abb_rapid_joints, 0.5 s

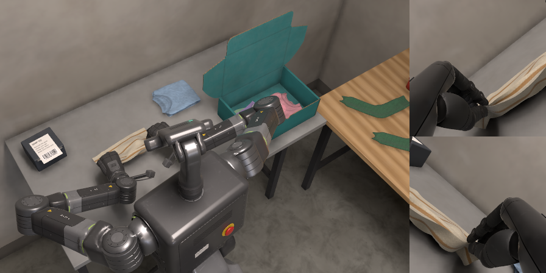R joints 52 61 -88 132 -19 -62 91, 441 -169 53, 53 10 -84, 83 16 54, 0, tips 14 40 124, 22 50 126, 4 48 125, -12 47 122, -28 49 110. L joints 78 25 -114 122 -8 -86 106, 447 1 54, 53 -12 -84, -82 19 -54, 0, tips 15 -39 124, 21 -50 126, 4 -48 126, -12 -47 122, -27 -49 109. Torso joints 284. Base. Camera -494 440 1560, 43 -42 -80, -66 -75 3
T_ROB_R: MoveAbsJ [52.4,60.6,-87.6,132.1,-19.4,-62.0,91.2], vmax, fine, tool0;
T_ROB_R: g_MoveTo 0.0;
T_ROB_R: Set_thumb [14.2,39.7,123.7];
T_ROB_R: Set_index [21.7,50.1,125.6];
T_ROB_R: Set_middle [3.9,47.7,124.8];
T_ROB_R: Set_ring [-12.2,46.5,121.9];
T_ROB_R: Set_little [-27.6,48.8,109.7];
T_ROB_L: MoveAbsJ [78.0,24.6,-113.6,122.2,-8.4,-85.7,106.1], vmax, fine, tool0;
T_ROB_L: g_MoveTo 0.0;
T_ROB_L: Set_thumb [14.6,-38.9,124.4];
T_ROB_L: Set_index [21.4,-50.1,125.6];
T_ROB_L: Set_middle [3.5,-47.5,125.6];
T_ROB_L: Set_ring [-12.1,-47.5,121.6];
T_ROB_L: Set_little [-27.1,-49.3,109.4];
Set_torso [284.1];
Set_base [0.0,0.0,0.0];

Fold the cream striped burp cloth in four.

T_ROB_R: MoveAbsJ [51.5,60.6,-87.8,131.9,-21.0,-62.1,91.7], vmax, fine, tool0;
T_ROB_R: Set_thumb [21.6,82.5,96.6];
T_ROB_R: Set_index [17.6,22.1,110.2];
T_ROB_R: Set_middle [5.4,36.1,117.7];
T_ROB_L: MoveAbsJ [77.3,24.5,-114.1,122.2,-9.7,-86.2,106.4], vmax, fine, tool0;
T_ROB_L: Set_thumb [21.6,-83.8,96.3];
T_ROB_L: Set_index [17.9,-22.6,110.1];
T_ROB_L: Set_middle [5.4,-34.1,116.7];
T_ROB_L: Set_ring [-12.1,-47.4,121.6];
T_ROB_L: Set_little [-27.1,-49.2,109.4];
